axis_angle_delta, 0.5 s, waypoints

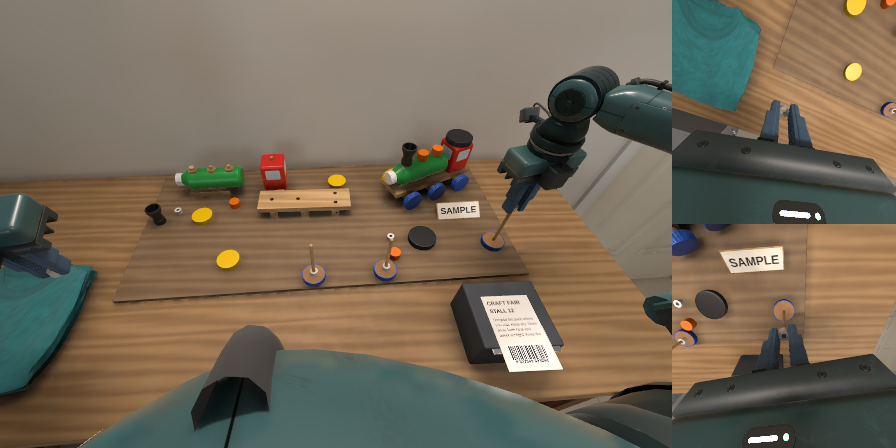R 418 -435 125, 1 -1 -100, 1 -100 1, 13. L 406 289 195, 21 0 -98, 0 -100 0, 13. Base. Head -14 49. Camera 105 -18 528, 64 -15 -75, -23 -97 0

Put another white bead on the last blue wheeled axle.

right position: 0.0 0.0 -3.0; gripper: 0.0
left position: 0.0 0.0 0.0; gripper: 0.0
base: 0.0 0.0 0.0
